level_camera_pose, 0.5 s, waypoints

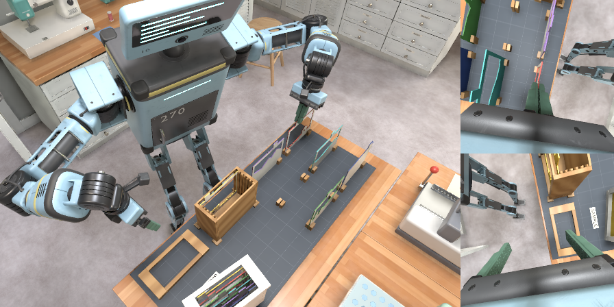R -247 809 435, 22 94 25, 75 1 -66, 110. L 240 840 823, -20 95 -23, -74 1 68, 1. Base. Camera 1004, 0 78 62, 100 0 0
R438702359522594525575501434110 L560710456480595477426501568001 B500500500

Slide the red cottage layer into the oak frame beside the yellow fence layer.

L557672454479595477427501568000
